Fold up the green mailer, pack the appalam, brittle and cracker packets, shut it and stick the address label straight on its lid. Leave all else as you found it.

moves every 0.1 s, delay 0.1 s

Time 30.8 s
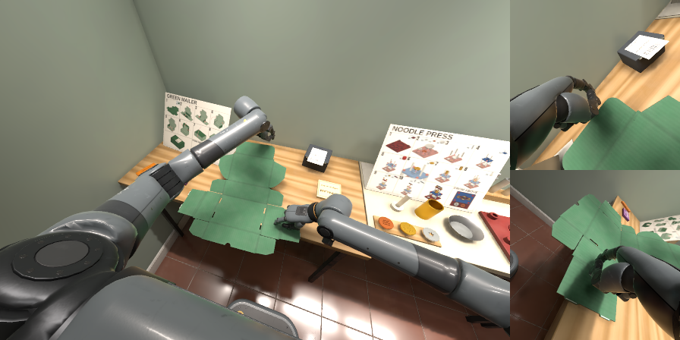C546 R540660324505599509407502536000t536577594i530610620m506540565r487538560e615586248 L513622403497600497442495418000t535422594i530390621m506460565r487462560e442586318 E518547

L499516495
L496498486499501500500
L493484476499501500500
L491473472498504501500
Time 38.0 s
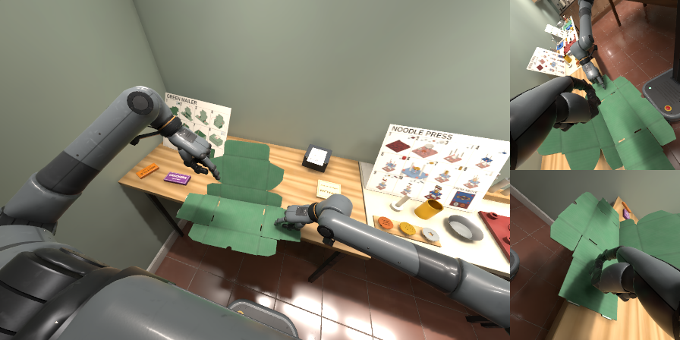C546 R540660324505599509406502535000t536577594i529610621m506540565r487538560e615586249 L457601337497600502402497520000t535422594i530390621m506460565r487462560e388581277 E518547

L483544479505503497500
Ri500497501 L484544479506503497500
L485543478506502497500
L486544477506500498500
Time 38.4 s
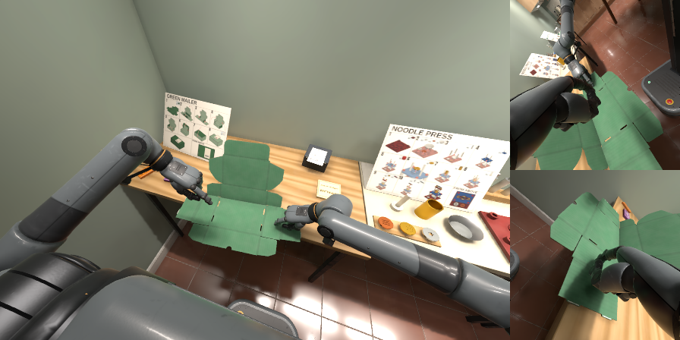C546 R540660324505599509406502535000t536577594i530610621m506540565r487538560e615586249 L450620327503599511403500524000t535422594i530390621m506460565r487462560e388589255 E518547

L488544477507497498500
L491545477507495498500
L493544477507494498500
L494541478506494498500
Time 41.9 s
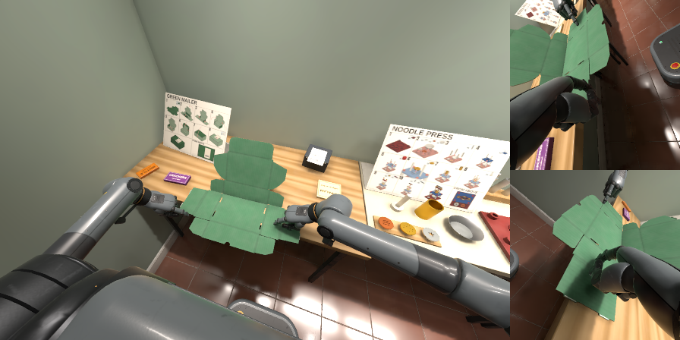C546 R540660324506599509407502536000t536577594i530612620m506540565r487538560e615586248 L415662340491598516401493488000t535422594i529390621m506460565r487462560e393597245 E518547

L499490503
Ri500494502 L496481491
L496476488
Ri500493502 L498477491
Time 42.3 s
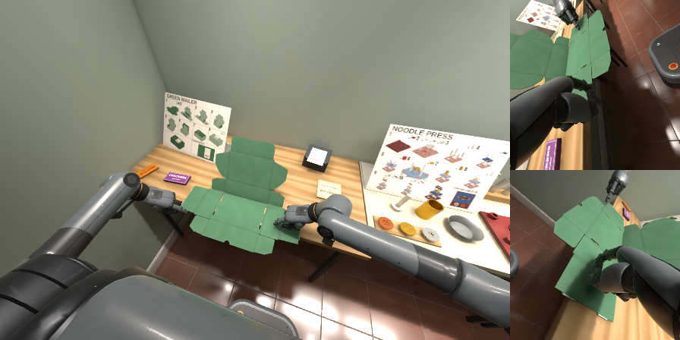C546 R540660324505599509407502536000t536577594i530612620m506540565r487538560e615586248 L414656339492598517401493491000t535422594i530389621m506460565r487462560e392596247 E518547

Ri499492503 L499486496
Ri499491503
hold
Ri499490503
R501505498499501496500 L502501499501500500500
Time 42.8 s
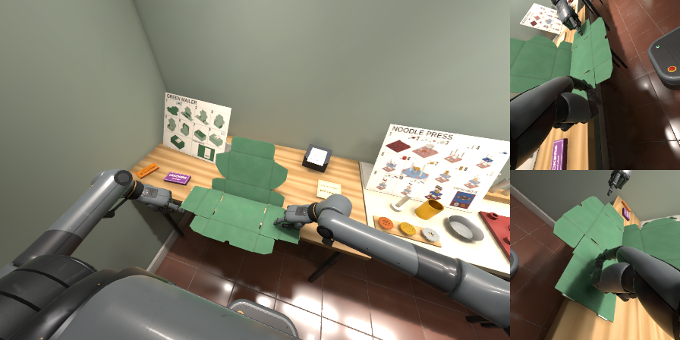C546 R540660324505599509407502536000t536577594i530612620m506540565r487538560e615586248 L414651338492598517401493491000t535422594i530389621m506460565r487462560e391593244 E518547

R494494497499506496500i499490503 L512506489506500498500
R485483498499510497500 L523511477512500497500e516511458
R472482507501508497500i500497501e487510513 L527512471516500496500
R462489516503504497500i501505499e477513525 L527511471516500495500
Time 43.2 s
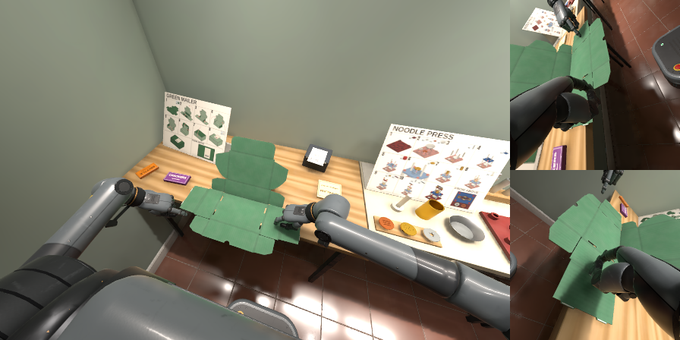C547 R537657323508599508410504543000t536577594i529603623m506540565r487538560e615587247 L419653333494597525401496490000t535422594i530389621m506460565r487462560e394595234 E518547

R458496522503502497500i501507498 L527513472516500495500
R457499524503502498500 L527514473515500496500
R458499524504501498500i500503499 L527514473515500496500
R459499523504501498500 L528513472515501496500
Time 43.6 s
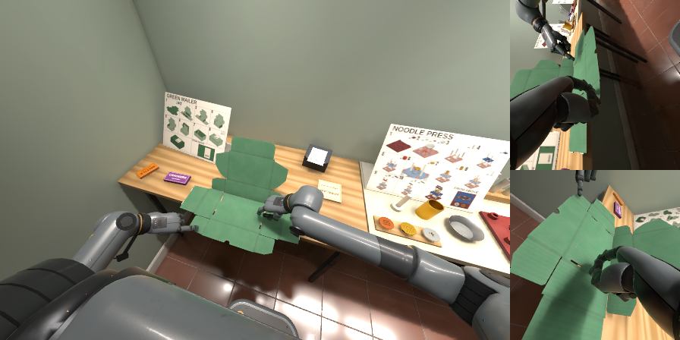C547 R520654332512599511412506548000t536577594i529609621m506540565r487538560e603593259 L431658321500588548401505490000t535422594i530389621m506460565r487462560e406597213 E518547

R460501522504501498500 L526513474515500496500
R462504521504500499500 L522515479513500496500
R475510514503500499500 L516523494508500498500
R489516506 L510528508
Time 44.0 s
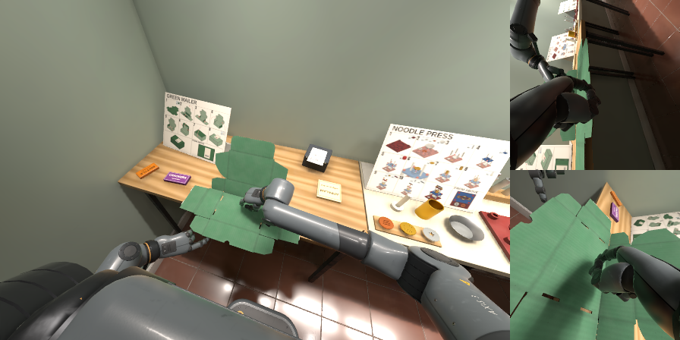C546 R501655343516597516413506549000t536577594i530610621m506540565r487538560e584597270 L442664311504574567401513492000t535422594i530389621m506460565r487462560e419596200 E518547

R498516502 L507520515
R500513500 L505506514
R501509499 L502488507e499502503
L500474502499501500500e497494495
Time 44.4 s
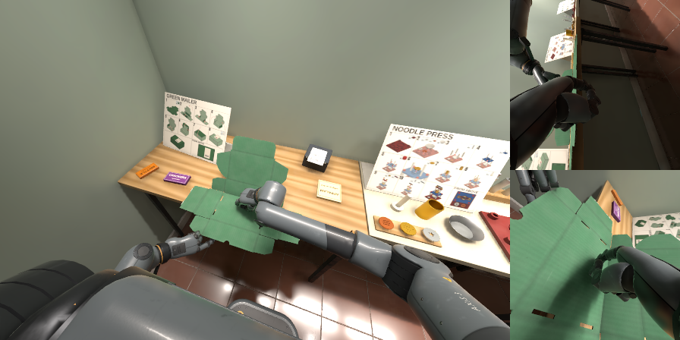C546 R499659344515597518413504549000t536577594i530612620m506540565r487538560e582599270 L445670317504574568401513492000t535422594i530389621m506460564r487462560e419600204 E518547

Ri500498501 L500468504496503501500e489492499
Ri500497501 L501468508493506503500e482495509
L503469514491508505500
L505471520490508506500
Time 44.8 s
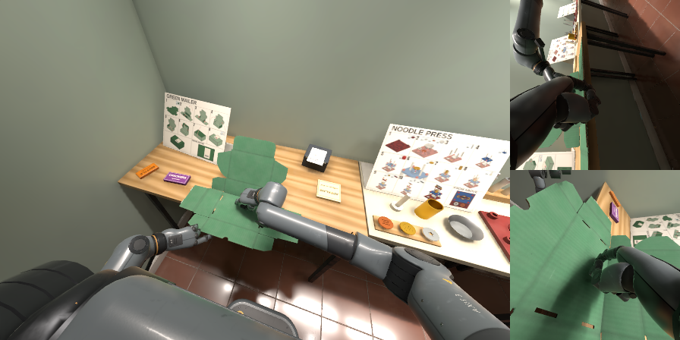C546 R499659345513597519413502549000t536577594i530612620m506540565r487538560e583599270 L445659318506577563401510496000t535422594i529391621m506460565r487462560e415598205 E518547

R501511499i500496501 L507474526489509506500i500498499
L508479530488509507500
Ri500495502 L509484533488508508500i500498498
L510488534488508507500
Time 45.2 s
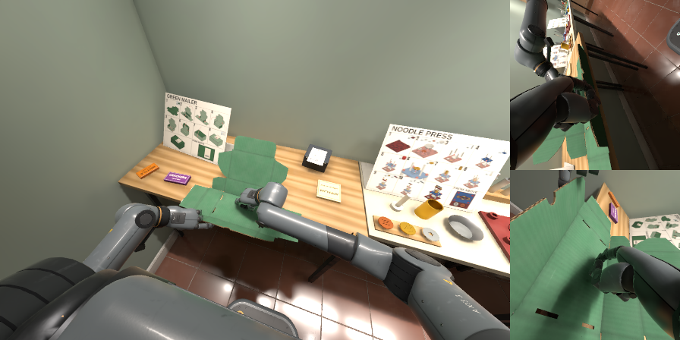C546 R499659345513597519413502550000t536577594i530612620m506540565r487538560e583600269 L448649326505587549401500510000t535422594i529391621m506460565r487462560e403600223 E518547

L510494535488507505500i500498499
Ri499495502 L509501536488506504500i500499500
Ri499494502 L509508534487503503500
L508514530488499502500i500500501
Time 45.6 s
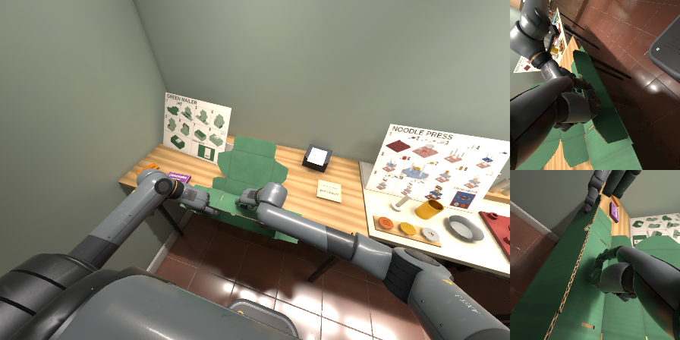C546 R499659345513597519413502550000t536577594i530612620m506540565r487538560e583600269 L452646339502594533403494523000t535422594i530389620m506460565r487462560e397602251 E518547

L506516523493498501500
Ri499493503 L504514516i500501500
L503511510500498500500i500503501
Li500505502
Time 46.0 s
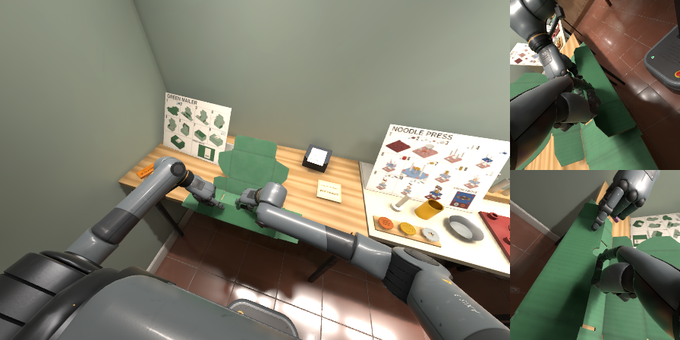C546 R500659345514597519413503550000t535577594i530611620m506540565r487538560e583600270 L455651348502598521403496526000t535422594i530385619m506460565r487462560e401603267 E518547

R502507499498499498500 L503509506
Li499506502
Li499507502
R501507498 Li499507503
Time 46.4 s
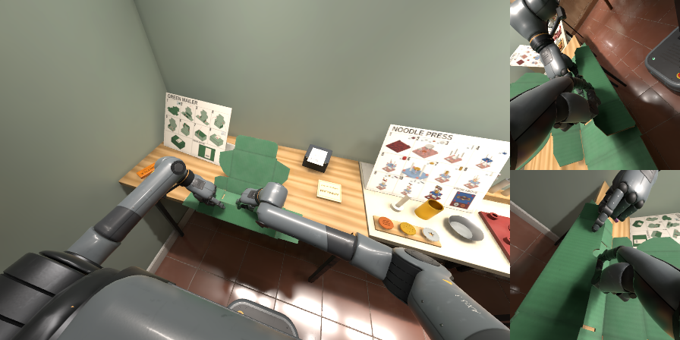C546 R500659345513597519413502550000t535577594i530610621m506540565r487538560e583600270 L455651348503598520404498526000t535422594i530386619m506460565r487462560e401604267 E518547

L501506504i499506502
L499496498502497503500i499506503e499502491
R501507498 L497484493503496503500i499507503
R501507498 L495474495501496502500i499507503
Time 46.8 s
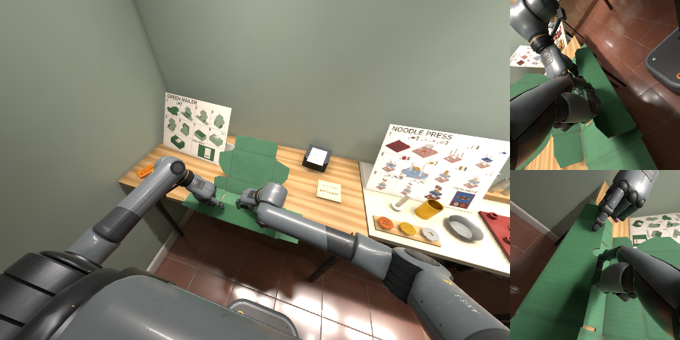C546 R499659344513597519413502550000t535577594i530610621m506540565r487538560e583600269 L455649347503598521403497526000t535422594i530389620m506460565r487462560e400603263 E518547

L493471500499495501500i499506502
L484482507497489500500i500503501
R501507499 L474497510495484499500i500499500
L469506512495482499500i500496499
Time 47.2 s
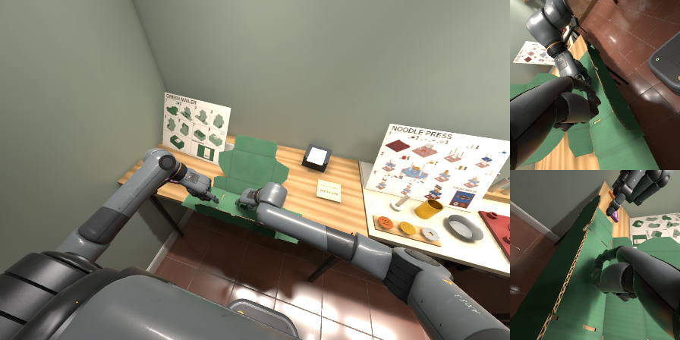C546 R499659344513597519413502550000t536577594i530610621m506540565r487538560e583600269 L451640347500598520402496517000t535422594i529395622m506460565r487462560e398601263 E518547

Ri499494502 L468507512495481498500i500496498
L469507511495481498500
Ri499494501 L470507511496482499500
L474506510497485499500i500499500
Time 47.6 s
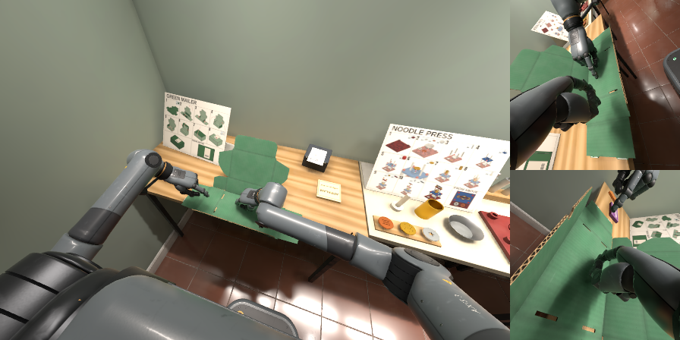C546 R499659345513597519413502550000t536577594i529609621m506540565r487538560e583600269 L436642351498599511401500486000t535422594i529391621m506460565r487462560e398602260 E518547

R502507498 L480504508497488499500
L489503505498493499500
Ri500495502
hold
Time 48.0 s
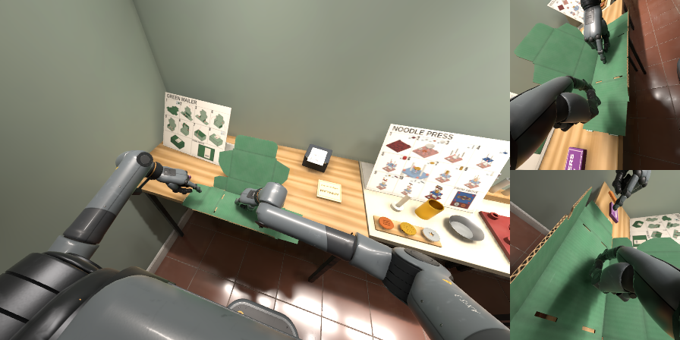C546 R499659345513597519413502550000t536577594i529609620m506540565r487538560e583600269 L429644354498600507404500472000t535422594i530390621m506460565r487462560e398602260 E518547

hold
R502507498
hold
hold
L500500500
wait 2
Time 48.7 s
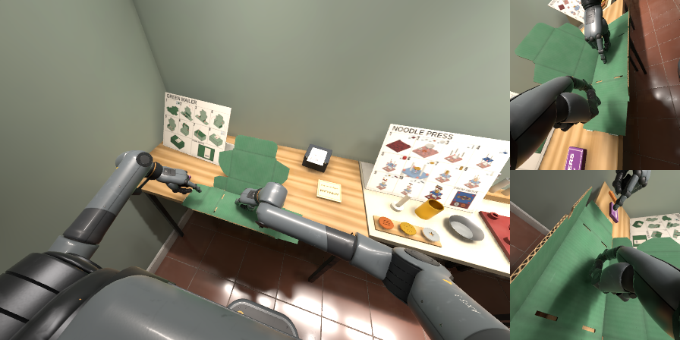C546 R499659345513597519413502550000t536577594i529610620m506540565r487538560e583600269 L429644354498600507404500472000t535422594i530390621m506460565r487462560e398602260 E518547

hold
L505513517499493500500
L510526533498485499500
L514531540498484499500
L514529539499487500500
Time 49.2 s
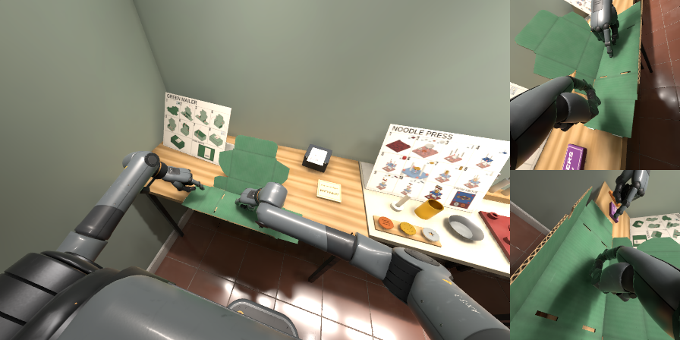C546 R499659345513597519413502550000t536577594i529610620m506540565r487538560e583600269 L431651363499600504409500459000t535422594i530390621m506460565r487462560e403605268 E518547

L513522532
L512516524502501500500
L512509516502509500500
Ri500495503 L512504510500515499500
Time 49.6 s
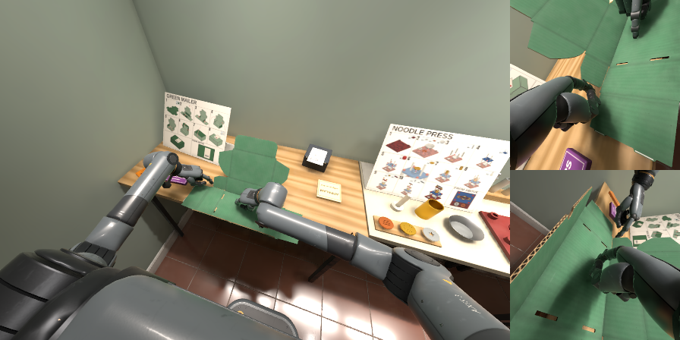C546 R499659345513597519413502550000t536577594i529610620m506540565r487538560e583600269 L437660375499600504411500455000t535422594i530390621m506460565r487462560e409606278 E518547

L510501508499518498500
L510502506498519497500
Ri499494502 L509503505498519497500
Ri500497501 L507502505498518497500
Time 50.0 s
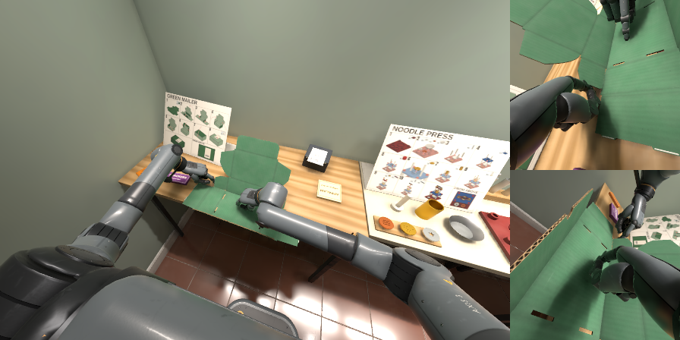C546 R499659344513597519413502549000t536577594i529606623m506540565r487538560e583600269 L441660378502600503403503476000t535422594i529394622m506460565r487462560e412603287 E518547

Ri500498500 L503498499498514498500
R503509499 L500493490498508498500i501495498
L498490479499498499500i501494498
Ri500499500 L499489472500488500500i501495498
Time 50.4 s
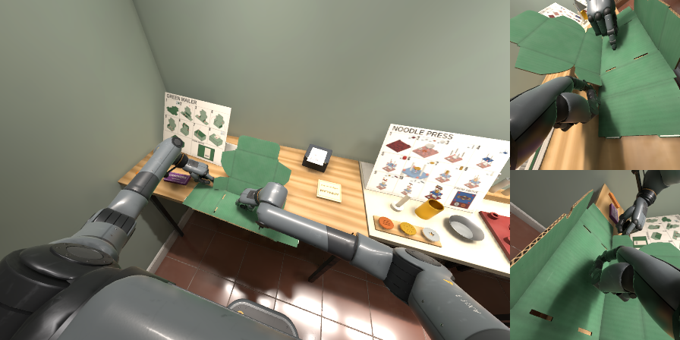C546 R499659344512597519413501549000t536577594i529607622m506540565r487538560e583600269 L442659377507600500400507495000t535422594i529391621m506460565r487462560e413600293 E518547

Ri500500499 L505490468500484500500
Ri500501499 L512491469500483499500i500499499
L518494472501483499500e496513456
L523497476501483500500i500501500e502513460
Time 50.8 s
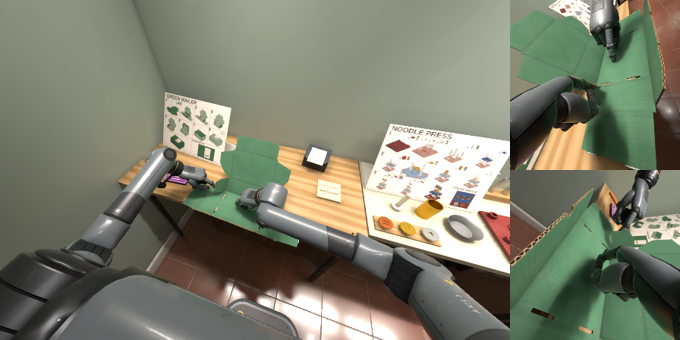C546 R499659344513597519413502549000t536577594i529609621m506540565r487538560e583600269 L444654364507600501404507474000t535422594i530387620m506460565r487462560e405605273 E518547

L527500481500483500500e507512468
L530503485500483499500e511513474
L531506491500483499500e516514480
L530509497500484500500
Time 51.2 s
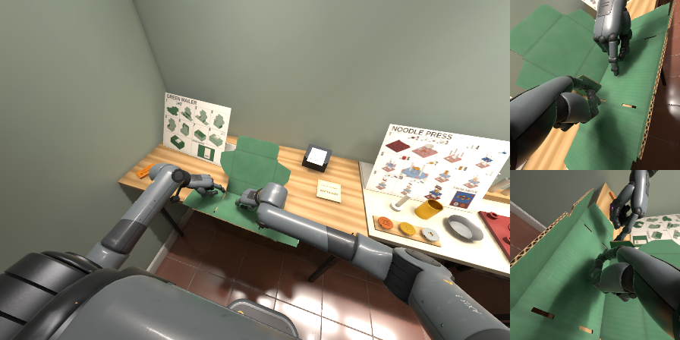C546 R499659344513597519413502549000t536577594i529609620m506540565r487538560e583600269 L455653355506600504414507449000t535422594i530389620m506460565r487462560e408611258 E518547

Ri500500501 L523509503500489500500
L515508506500494500500i500500501
L507506506
L499502502
